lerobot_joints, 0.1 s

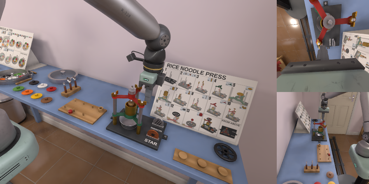R joints 69 27 26 96 -13 60 -129, 386 -395 199, 0 1 -100, 100 0 0, 0. Torso joints 517. Base. Camera -41 -518 490, 80 31 -51, 41 -91 9
{"j1.pos": 68.6, "j2.pos": 27.3, "j3.pos": 26.2, "j4.pos": 95.6, "j5.pos": -13.1, "j6.pos": 60.3, "j7.pos": -128.7, "grip.pos": 0, "t1.pos": 516.9, "forward.pos": 0.0, "left.pos": 0.0, "turn_left.pos": 0.0}

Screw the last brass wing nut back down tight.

{"j1.pos": 72.0, "j2.pos": 25.1, "j3.pos": 27.1, "j4.pos": 99.1, "j5.pos": -12.7, "j6.pos": 59.0, "j7.pos": -135.2, "grip.pos": 0, "t1.pos": 517.0, "forward.pos": 0.0, "left.pos": 0.0, "turn_left.pos": 0.0}
